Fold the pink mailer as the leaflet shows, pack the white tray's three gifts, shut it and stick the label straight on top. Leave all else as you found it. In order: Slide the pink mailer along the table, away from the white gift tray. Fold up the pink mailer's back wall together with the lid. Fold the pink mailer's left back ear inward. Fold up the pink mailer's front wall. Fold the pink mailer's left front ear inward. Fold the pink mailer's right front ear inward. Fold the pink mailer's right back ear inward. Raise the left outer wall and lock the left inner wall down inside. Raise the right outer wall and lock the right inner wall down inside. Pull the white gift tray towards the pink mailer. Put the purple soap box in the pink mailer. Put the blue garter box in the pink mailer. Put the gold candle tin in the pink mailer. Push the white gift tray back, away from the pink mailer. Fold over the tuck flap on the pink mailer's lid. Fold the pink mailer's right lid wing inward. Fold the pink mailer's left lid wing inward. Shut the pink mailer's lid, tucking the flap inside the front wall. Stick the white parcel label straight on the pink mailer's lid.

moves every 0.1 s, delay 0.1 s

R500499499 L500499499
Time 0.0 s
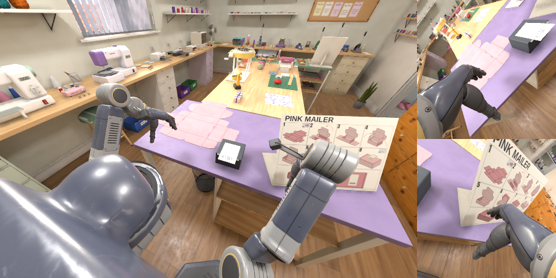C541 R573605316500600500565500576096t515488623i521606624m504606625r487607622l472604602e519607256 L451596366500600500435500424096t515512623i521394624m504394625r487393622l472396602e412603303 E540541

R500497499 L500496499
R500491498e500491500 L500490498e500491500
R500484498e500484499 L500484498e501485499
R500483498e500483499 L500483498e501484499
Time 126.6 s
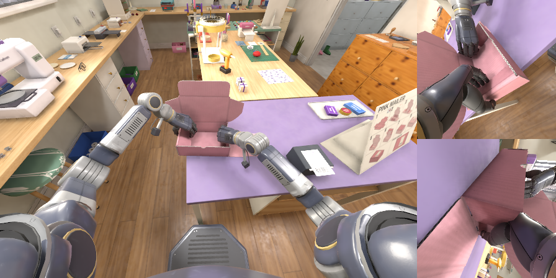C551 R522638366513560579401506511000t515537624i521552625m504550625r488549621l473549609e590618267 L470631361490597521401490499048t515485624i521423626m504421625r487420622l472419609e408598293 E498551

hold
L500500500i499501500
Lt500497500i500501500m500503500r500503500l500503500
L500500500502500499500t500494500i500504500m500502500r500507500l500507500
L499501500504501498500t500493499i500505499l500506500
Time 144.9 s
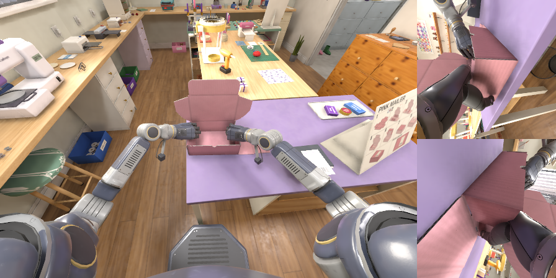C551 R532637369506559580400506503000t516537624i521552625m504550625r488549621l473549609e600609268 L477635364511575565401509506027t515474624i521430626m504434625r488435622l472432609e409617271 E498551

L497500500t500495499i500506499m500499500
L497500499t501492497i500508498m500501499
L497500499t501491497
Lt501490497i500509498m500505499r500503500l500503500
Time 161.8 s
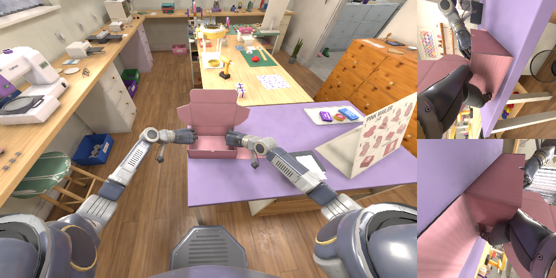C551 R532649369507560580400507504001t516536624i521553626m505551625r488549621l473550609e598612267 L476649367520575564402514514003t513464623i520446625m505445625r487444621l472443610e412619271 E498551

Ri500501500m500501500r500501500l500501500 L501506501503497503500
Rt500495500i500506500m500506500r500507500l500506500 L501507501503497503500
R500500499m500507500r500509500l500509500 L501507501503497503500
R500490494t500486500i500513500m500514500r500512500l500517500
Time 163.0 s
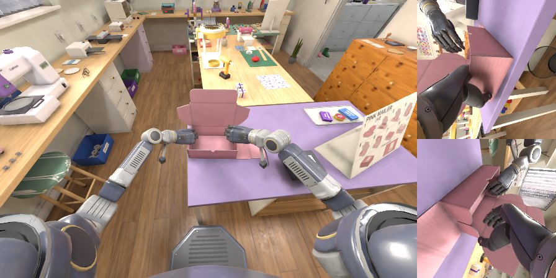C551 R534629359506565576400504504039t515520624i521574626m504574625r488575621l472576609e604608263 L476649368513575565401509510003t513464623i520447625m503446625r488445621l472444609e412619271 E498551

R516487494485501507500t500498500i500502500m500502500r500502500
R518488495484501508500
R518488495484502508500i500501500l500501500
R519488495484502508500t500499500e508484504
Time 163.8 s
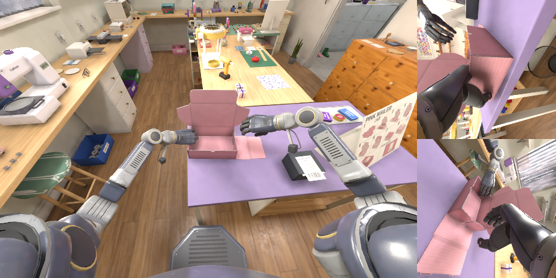C551 R548620352490591540402485511044t515517624i521576626m504577625r488577621l473579609e611597266 L476649368513574565401509510003t513464623i520447625m505446625r488445621l471444609e412619270 E498551

R518489496484502508500t500499500m500501500r500501500l500501500
R518490496486502507500
R520490496488503507500t500499500r500501500l500501500
R526490496490504508500m500501500e505493496
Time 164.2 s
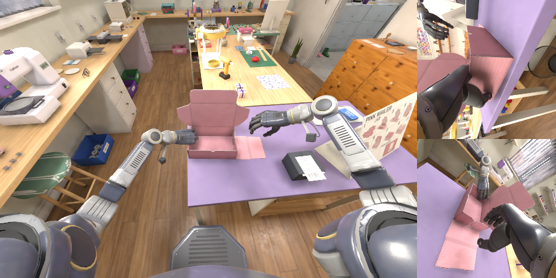C551 R556615349479596519405476518047t515516624i521578626m504578625r488578621l473580609e612593268 L476649367513574565401509510003t513464623i520447625m505446625r488445621l471444609e412619270 E498551

R533489496492505509500e506494492
R540489496496507511500e505500486
R545490496500509511500e504504482
R547491497502510510500e502506482
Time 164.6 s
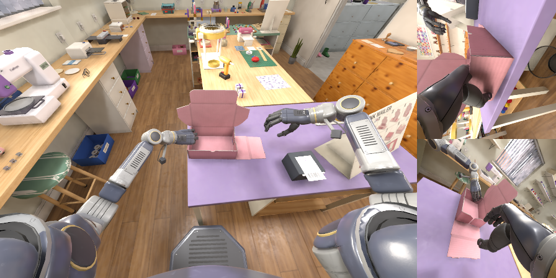C551 R572611347466593513412463529048t515516624i521578626m504578625r488578621l473581609e614592264 L476649367513574565401509510003t513464623i520447625m505446625r488445621l471444609e412619270 E498551

R543491498503510510500e501505485 Ll502502500
R526495499502506506500
hold
R499500500
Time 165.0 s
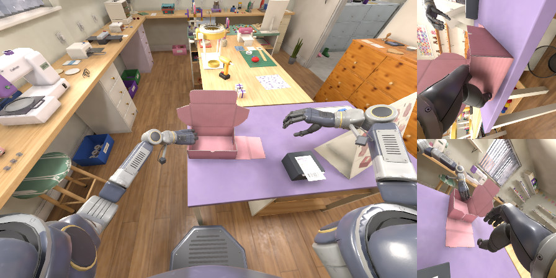C551 R586608347457588521420452537048t515516624i521578626m504578625r488578621l473581609e615594258 L475650368513574566401509510003t513464623i520447625m505446625r488445621l472444610e412620270 E498551

hold
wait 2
R498499500
hold
hold
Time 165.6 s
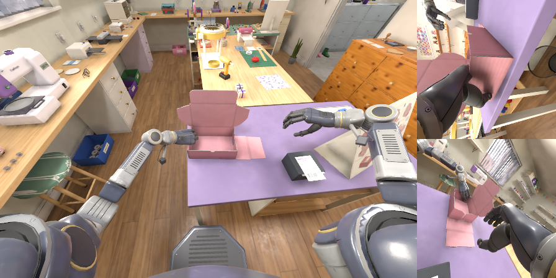C551 R586608347458588521420453537048t515516624i521578626m504578625r488578621l473581609e615594258 L475650368513574566401509510003t513464623i520447625m505446625r488445621l472444610e412620270 E498551

hold
L498507500501500497500
L497507500501500493500
L497507501501500492500
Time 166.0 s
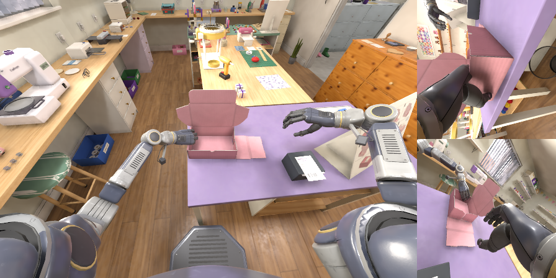C551 R586608347458588521420453537048t515516624i521578626m504578625r488578621l473581609e615594258 L475650367515574566401512510003t513464623i520447625m505446625r488445621l472444610e412620270 E498551

L497507501501500492500
L497507501501500493500
L498507501501500493500
L498507501501500493500
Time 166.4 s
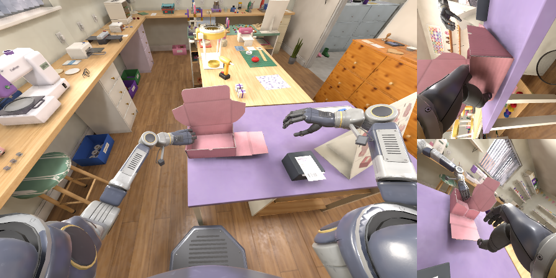C551 R586608347458588521420453537048t515516624i521578626m504578625r488578621l473581609e615594258 L475649368524572566403523510003t513464623i520447625m505446625r488445621l472444610e414622267 E498551

L498507501501500494500
L499507501501500494500
L499507501501500494500
Lt504460478m500511495r500506498l501503499
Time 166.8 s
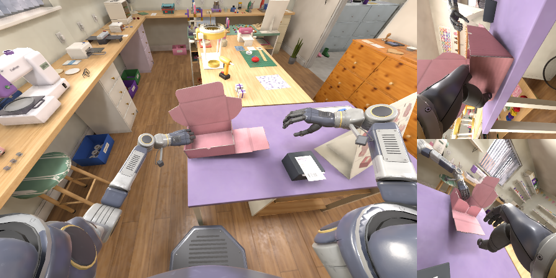C551 R586608347458588521420453537048t515516624i521578626m504578625r488578621l473581609e615594258 L474650368530569565406532510003t513464623i520447625m505446625r488445621l472444610e415623266 E498551

hold
hold
R496513502502502503500 L500507501501500499500
R493527505504504507500 L500507501501500498500r501507497
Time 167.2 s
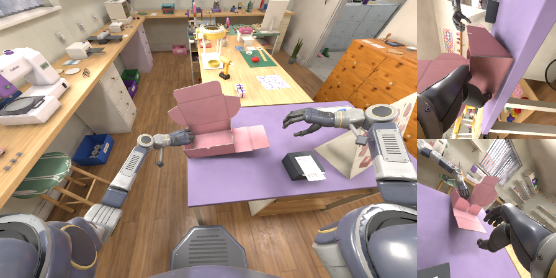C551 R586608347457588521420452537048t515516624i521578626m504578625r488578621l473581609e615594258 L474650368532569565406534510003t513464623i520447625m505446625r487446622l472445610e416623266 E498551

R491533505505505508500 L500507501501500498500
R491532505505505508500e484525492 L500507501500500498500
R492532505504505508500e485521493 L500507502500499497500
R492531505504505508500 L500506502501499497500
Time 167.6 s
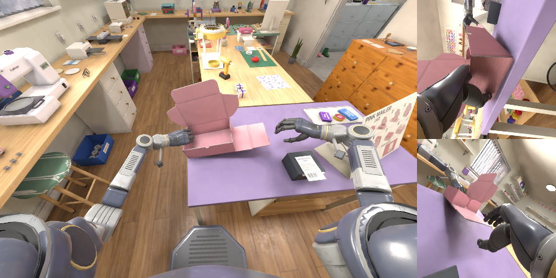C551 R582624350448579532431439539048t515516624i521578626m504578625r488578621l473581609e607607255 L473649368535568565408538510003t513464623i520447625m505446625r487446621l472445609e416623266 E498551

R490530504504504508500 L500506501501500498500
R487526504504504507500 L500506501
R483516503503503505500 L501506501501500499500
R479508501502501503500
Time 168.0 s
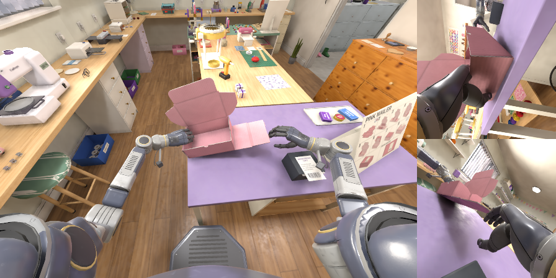C551 R577634352442572539440430539048t515516624i521578626m504578625r488578621l473581609e600614254 L473649368537567565409540510003t513464623i520447625m505446625r487446621l472445609e417624266 E498551

R477503500502499502500e492507497 L501506501500499502500
R477500501501498501500 L502506501500499504500
R480497501501496501500 L504506500501500509500
R482495502501494502500 L505506500501500514500
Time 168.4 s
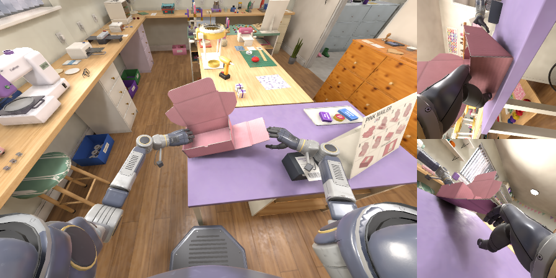C551 R568635352439569539441428537048t515516624i521578626m504578625r488578621l473581609e596617253 L474650368534568565408537510003t513464623i520446626m505446625r487447621l472446609e417624266 E498551

R484495502501494502500 L506506500500500516500i499525487l499500500e491493507
R484495502502493501500 L506506500500499517500l500501500e490492509
R483493504503491502500m499500500 L506507500500498516500e494493508
R482493506504489502500 L506508499501496515500m500508496r501502500e497495507
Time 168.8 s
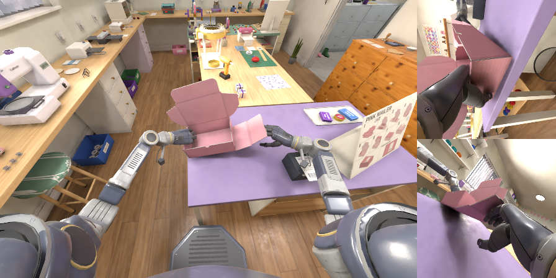C551 R560632353434567534440425529048t515516624i521578626m504578625r488578621l473581609e596617257 L474649368517573566401514509003t514465624i520447625m505448624r488450620l472447609e413621268 E498551

R481494508506487503500 L506509499501494513500e500498504
R481494509507487503500 L504509499501493511500
R488495506505492502500 L502509500500495507500t507459477i499523488m500509495r500503499l500501500
R495498502m501502500
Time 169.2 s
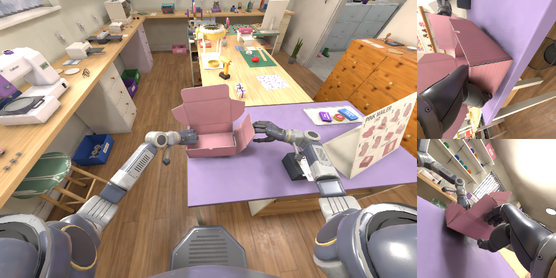C551 R552630356425561527439421511047t515516624i521577626m503577625r488578621l473581609e595613268 L476650368500573569400498501003t513465624i520447625m504448624r488449621l473448609e412620270 E498551

Ri500502500m501501500
hold
hold
L499508499497499501500t505467485i499517492m501507496l500501500
Ri500502500 L499507499495499502500t502488497i500506498m501503499r500501500l500501500
